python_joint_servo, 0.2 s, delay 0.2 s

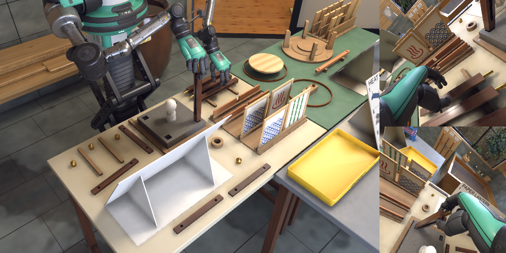R joints 73 14 -72 106 36 -103 80, 456 62 272, 1 1 -100, 100 -6 1, 16, tips 15 35 123, 23 66 125, 3 67 123, -10 40 67, -21 39 59. L joints 14 86 -52 132 18 -47 75, 352 286 71, -1 0 -100, -100 0 1, 27, tips 15 -26 124, 23 -68 126, 6 -68 125, -10 -40 66, -22 -39 59. Torso joints 323. Base. Camera 1241 -667 980, -55 49 -67, 66 75 1
right.servo_j([1.277, 0.240, -1.253, 1.843, 0.625, -1.795, 1.390])
right.gripper.move(0.016)
right.move_thumb(0.015, 0.035, 0.123)
right.move_index(0.023, 0.066, 0.125)
right.move_middle(0.003, 0.067, 0.123)
right.move_ring(-0.010, 0.040, 0.067)
right.move_little(-0.021, 0.039, 0.059)
left.servo_j([0.252, 1.500, -0.911, 2.296, 0.306, -0.813, 1.308])
left.gripper.move(0.027)
left.move_thumb(0.015, -0.026, 0.124)
left.move_index(0.023, -0.068, 0.126)
left.move_middle(0.006, -0.068, 0.125)
left.move_ring(-0.010, -0.040, 0.066)
left.move_little(-0.022, -0.039, 0.059)
torso.move(0.323)
base.move(0.000, 0.000, 0.000)

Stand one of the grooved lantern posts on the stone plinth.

right.servo_j([1.273, 0.241, -1.256, 1.844, 0.622, -1.793, 1.390])
right.gripper.move(0.002)
right.move_thumb(0.016, 0.050, 0.119)
right.move_index(0.023, 0.060, 0.123)
right.move_middle(0.004, 0.060, 0.121)
left.gripper.move(0.028)
left.move_middle(0.005, -0.068, 0.126)
left.move_ring(-0.010, -0.040, 0.067)
left.move_little(-0.021, -0.039, 0.059)
